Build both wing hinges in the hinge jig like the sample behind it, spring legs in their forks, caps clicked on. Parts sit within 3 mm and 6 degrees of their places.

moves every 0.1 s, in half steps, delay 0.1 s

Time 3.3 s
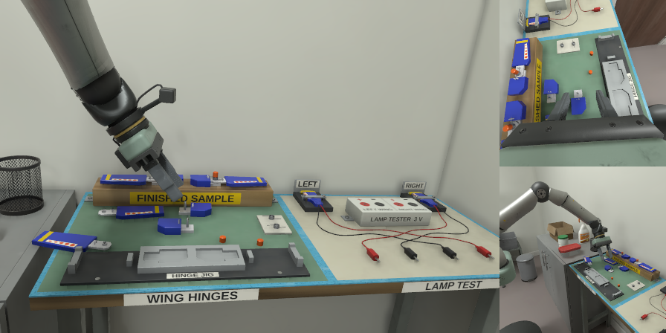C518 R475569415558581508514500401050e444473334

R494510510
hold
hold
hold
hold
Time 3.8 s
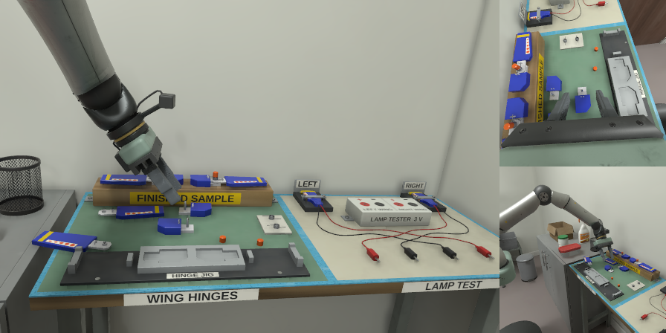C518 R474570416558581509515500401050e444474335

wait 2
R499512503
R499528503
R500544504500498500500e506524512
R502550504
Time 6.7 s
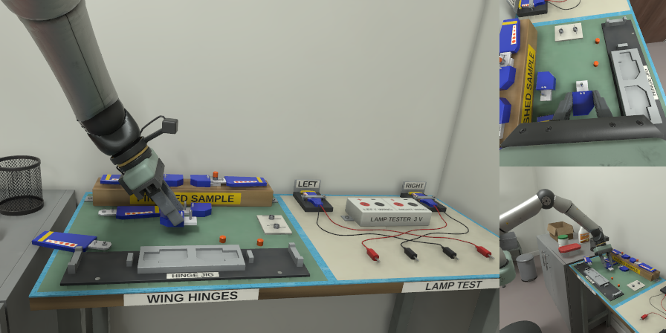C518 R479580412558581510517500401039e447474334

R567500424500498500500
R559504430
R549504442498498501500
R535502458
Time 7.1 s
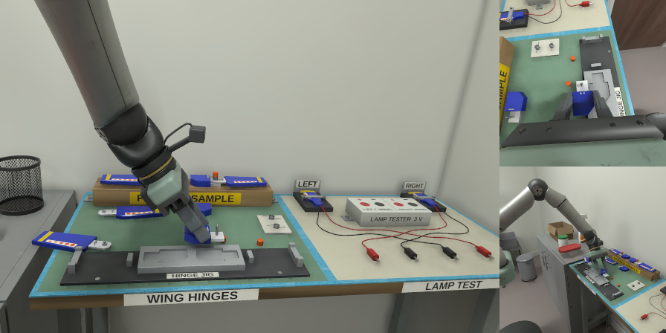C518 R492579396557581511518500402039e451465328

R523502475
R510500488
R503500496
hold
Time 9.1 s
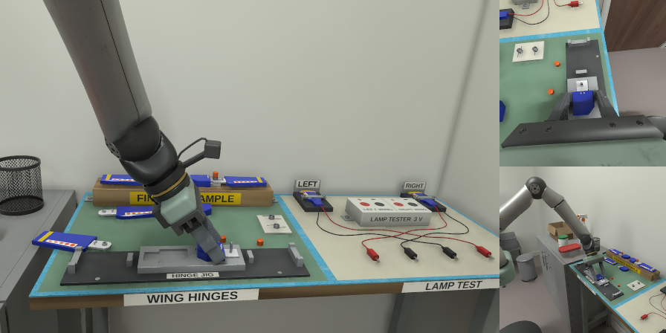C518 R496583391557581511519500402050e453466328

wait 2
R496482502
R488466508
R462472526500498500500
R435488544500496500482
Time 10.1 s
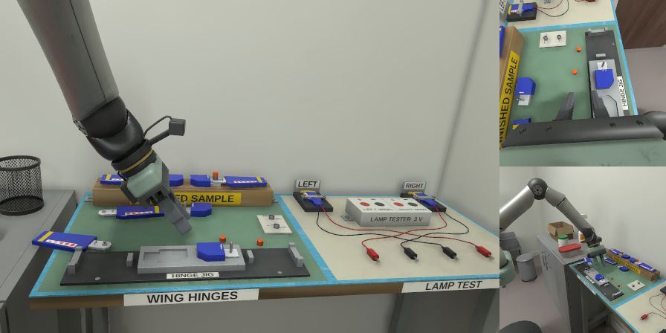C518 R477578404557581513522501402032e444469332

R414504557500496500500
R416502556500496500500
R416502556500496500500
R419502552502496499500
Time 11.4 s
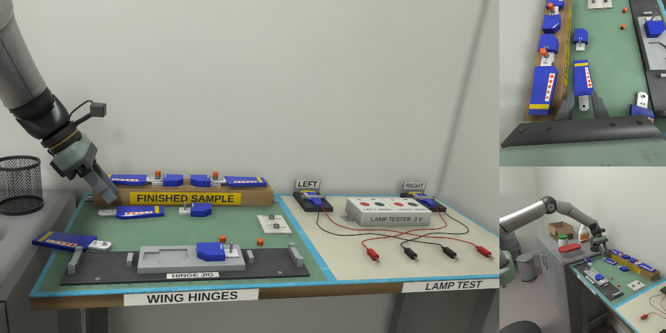C518 R441579428557581516527500404032e427488342

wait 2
R500512500
R501522502
R501528502
R501526502
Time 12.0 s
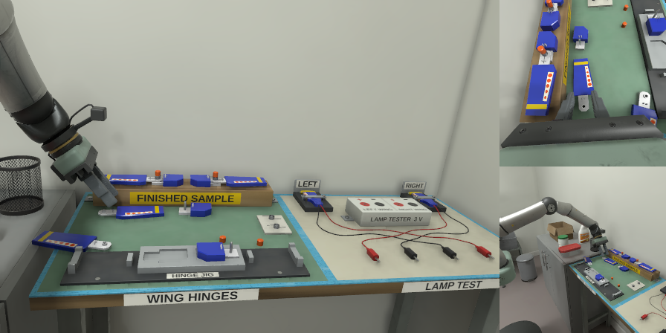C518 R441582428557581516527500404032e427491342

R500522500
R500516500
hold
R498502501
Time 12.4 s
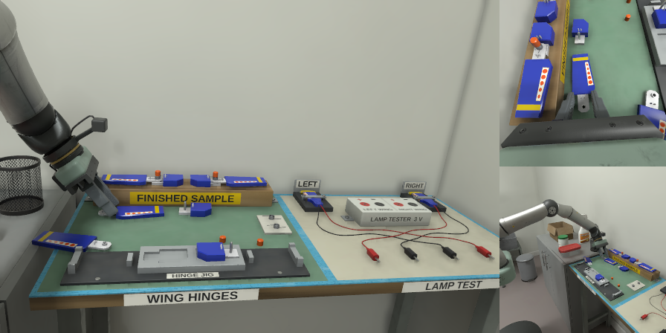C518 R441586428557581516527500404032e427493343

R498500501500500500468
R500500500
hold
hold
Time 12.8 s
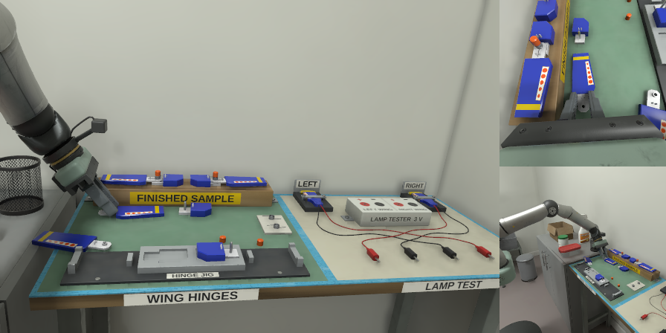C518 R441586429557581516527500404021e427493343

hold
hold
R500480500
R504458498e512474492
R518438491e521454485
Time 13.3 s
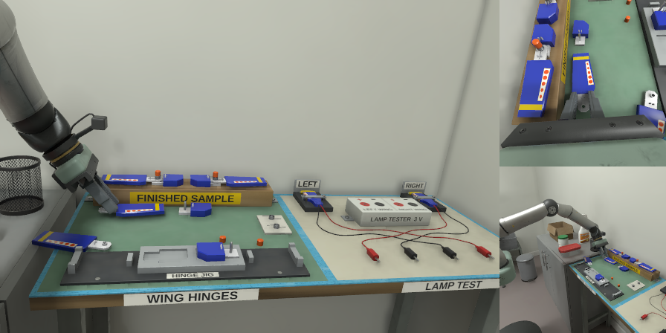C518 R441582428557581516527500404021e428490342

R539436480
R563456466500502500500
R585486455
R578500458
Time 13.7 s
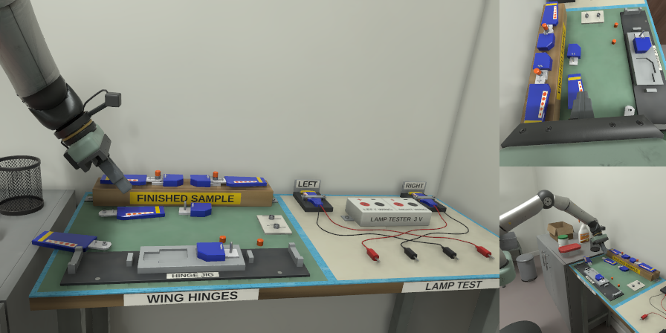C518 R451573423557581516526501404000e433480338

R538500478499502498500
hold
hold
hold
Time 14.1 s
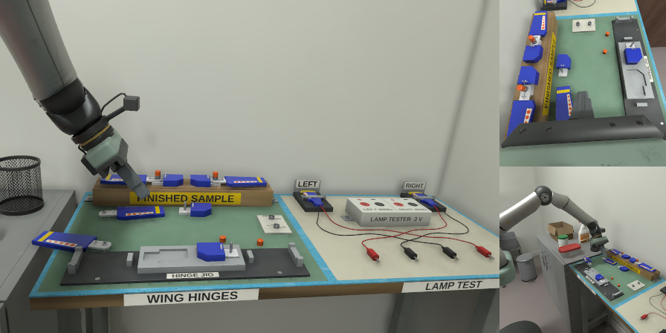C518 R459573419558580515525500403000e437475336

R488504506500500500532
R471510514500498500500
R454516521
R444518526498498501500
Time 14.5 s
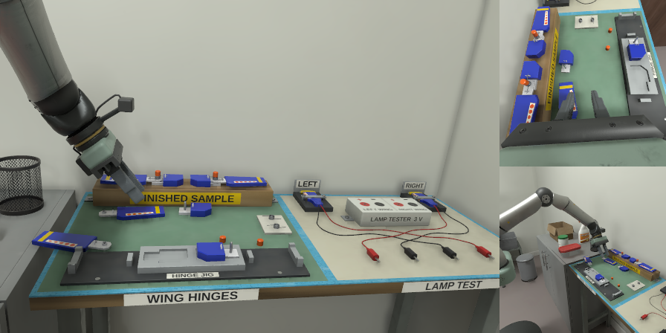C518 R453575421557580516526500403032e434479337

R442518527498496501500
R454516523
R466512517
R480508510
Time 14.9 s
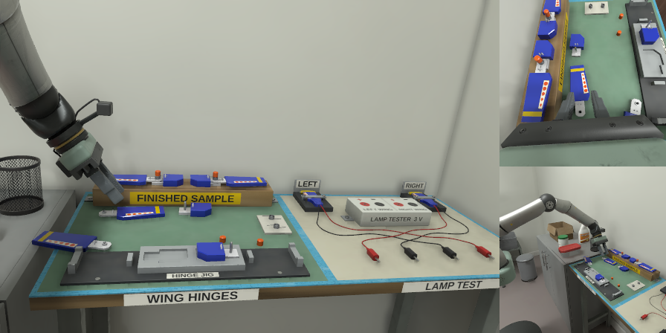C518 R443578427557581516528499404032e429486341

R491502505501498502500
hold
R500500500
hold
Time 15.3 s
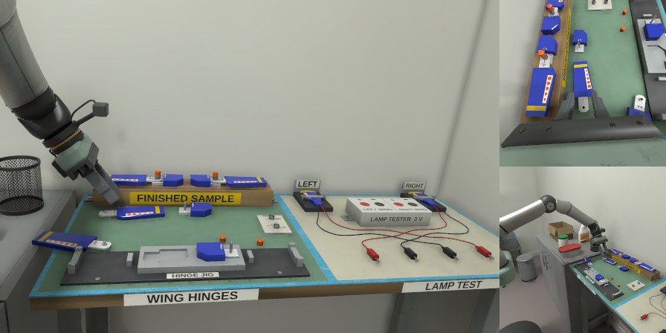C518 R442578427556581517528500404032e428487341

hold
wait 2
R498512501
R498524501
R498530501
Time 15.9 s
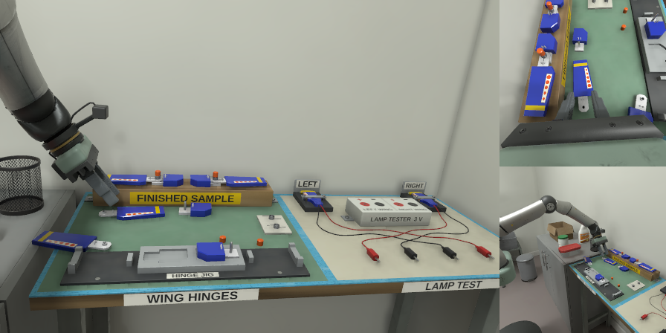C518 R441580427556581517528500404032e428487341

R498528501
R498524501
R500516500
hold
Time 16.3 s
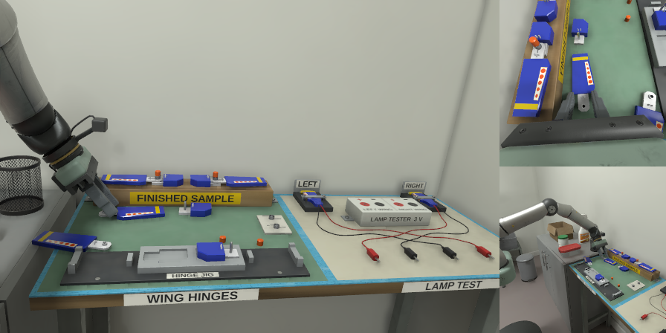C518 R441586427556581517528500404032e427492343

R500502500500498500500
R500500500500498500468
hold
hold
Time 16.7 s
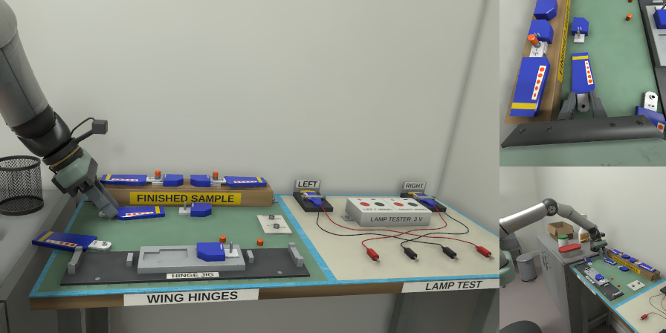C518 R441586427556581517529500404021e427492343

hold
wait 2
R500480500
R504458498
R518440491500502500500
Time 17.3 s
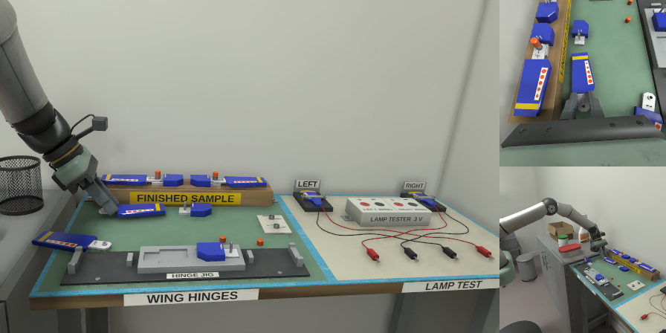C518 R441582427556581517529500404021e428488341

R537436481
R562456468499504498500
R583484456
R590500452500504500500
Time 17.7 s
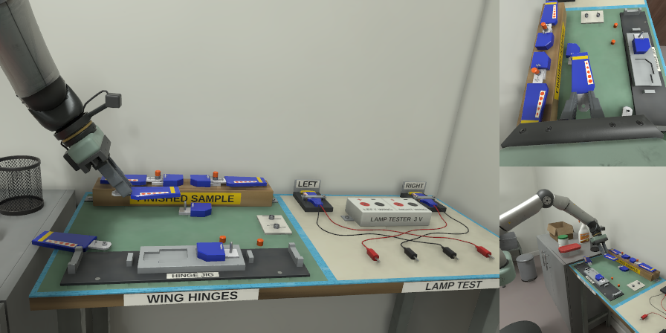C518 R452573422557581516527500404021e432479338

R592502451500506500500e549464477
R593506453500506500500
R593506453500504500500
R590504452500504500500
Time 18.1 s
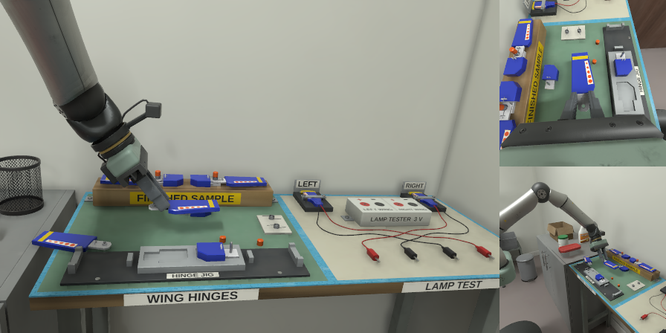C518 R475574410557581514524500403021e444469331

R590506452500504500500
R593506453500504500500
R588504453500504500500
R581502457500504500500
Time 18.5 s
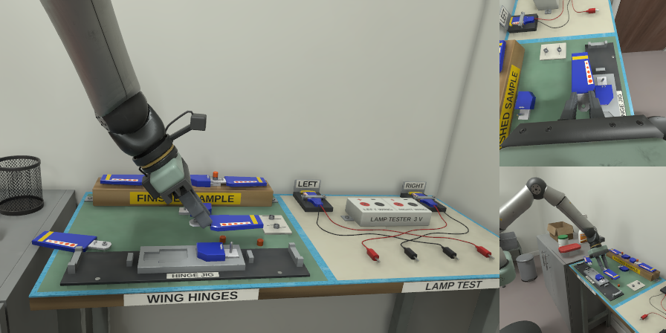C518 R492575401558581513521500402021e450466328

R569504463498504501500
R550502475
R529502486499502498500
R512500494
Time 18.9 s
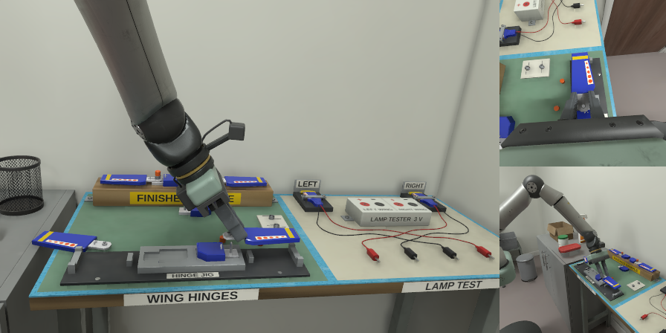C518 R506576394558581511519500402021e457464325

hold
hold
hold
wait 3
R498508501
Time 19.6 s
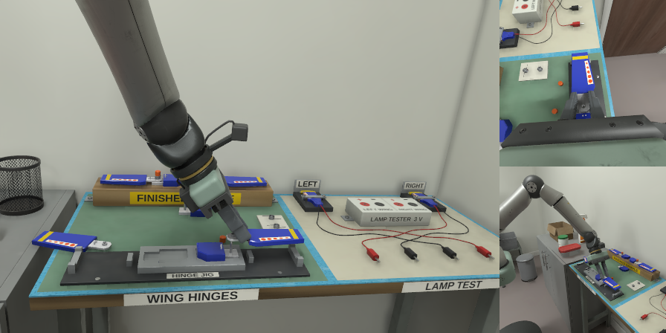C518 R507576393558581511519499402021e457464325

R497514499
R500516500
R500516500
R500518500
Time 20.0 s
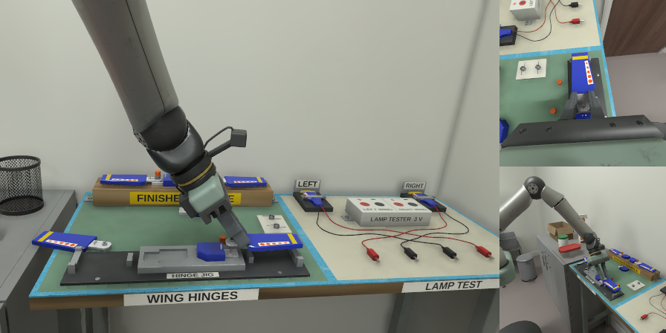C518 R506579393558581510519499402021e457466327

R500518500
R500516500
R500514500
R500508500
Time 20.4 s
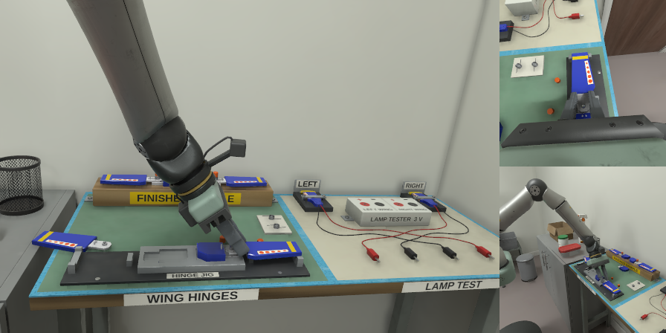C518 R506582393558581511519499402021e457468328

hold
hold
R500504500501500502510
R500504500501500502508
R500502500500500500500
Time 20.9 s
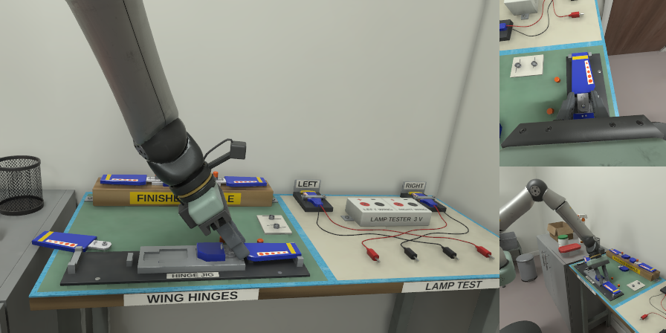C518 R506583393558581511519500402029e457468328

hold
hold
hold
R503482505
R510466515500498500500
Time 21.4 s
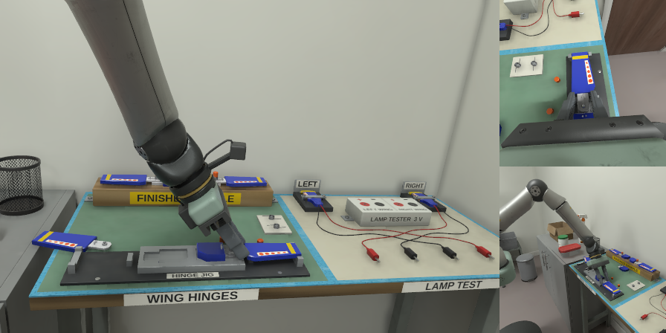C518 R506583393558581511519500402029e457468328

R527474545500494500500
R543490577501492497493
R551502593501490497500
R552502595501488497500
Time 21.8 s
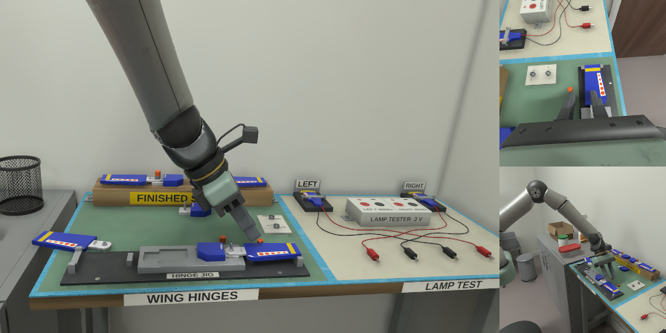C518 R513578406558580514523500403022e463475331

R550504587502490499500
R543504577502490499500
R530502554
R516502532502496499500
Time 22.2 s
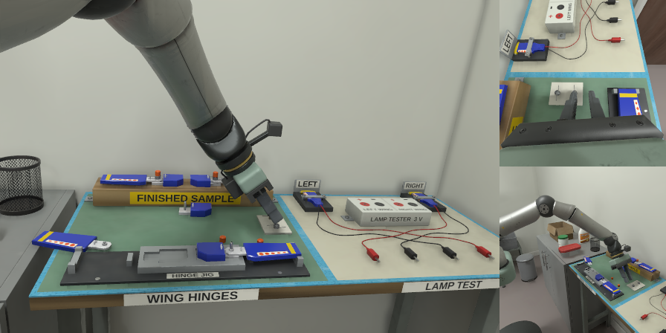C518 R522579422558580518530500404022e469487335

R508500516
R503500505
hold
hold
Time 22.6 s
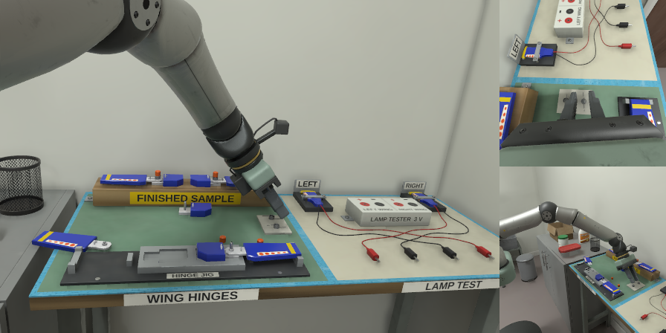C518 R525579426557580519531500405022e470492337

hold
hold
hold
R500514500501500497500
R500530500
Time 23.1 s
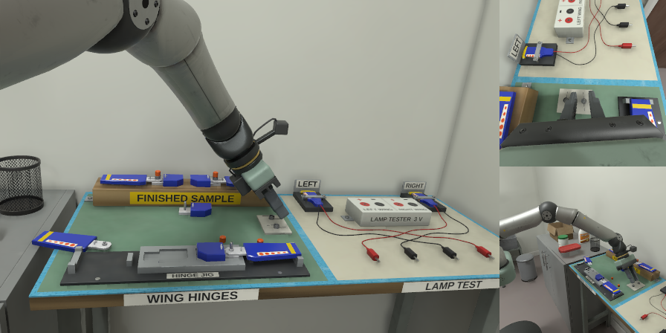C518 R525579426558579519531500405022e470492337

R500532500
R500522500
R500514500
hold
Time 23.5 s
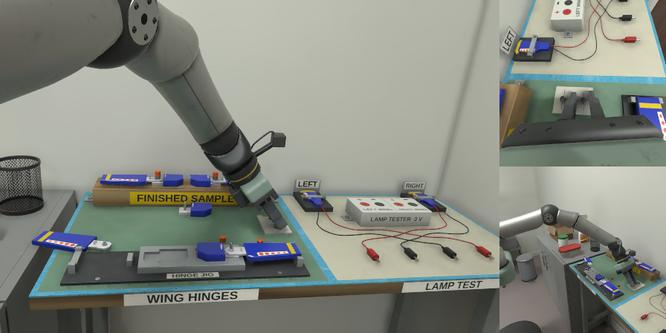C518 R525585426558579519531500405022e469496338

hold
R499498498500500500478
hold
hold
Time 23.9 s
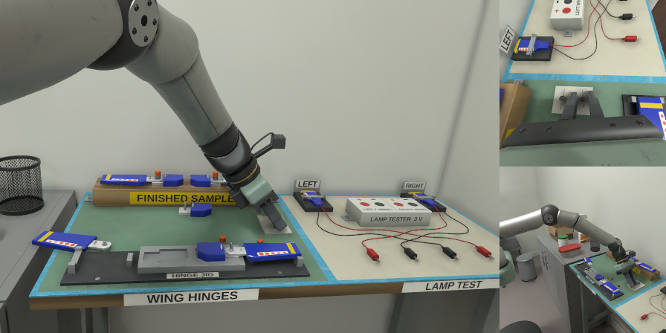C518 R525585426558579519531500405012e469496338

hold
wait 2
R500482500
R498462496
R486450478500502500500e498444479
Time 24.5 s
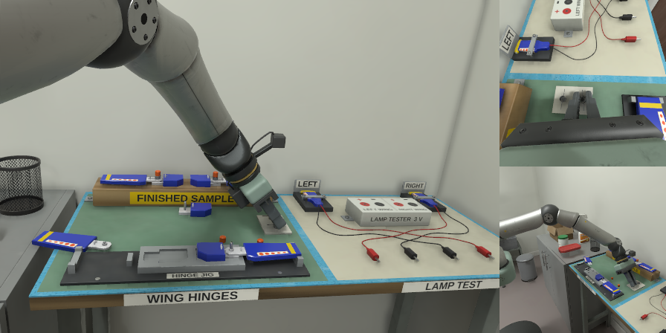C518 R525584426559579519531500405012e469495338

R470450455500506500500
R458466434500508500500
R449490421498510501500
R446502415498510501500
